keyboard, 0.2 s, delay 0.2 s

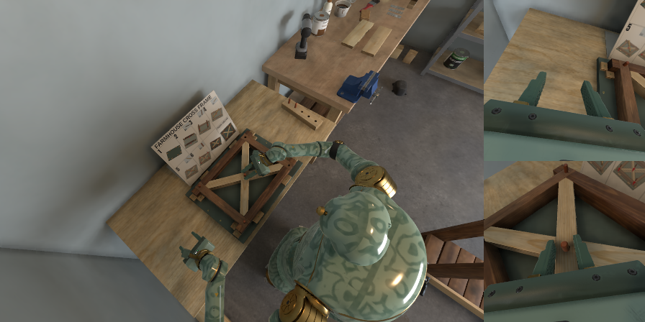R -35 1001 425, -77 56 -31, -37 0 93, 30. L -265 916 98, -65 58 50, 61 0 79, 60. Base. Camera 1912, -5 89 45, 100 5 0

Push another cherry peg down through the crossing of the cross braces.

R> d8 r21 w8 e1
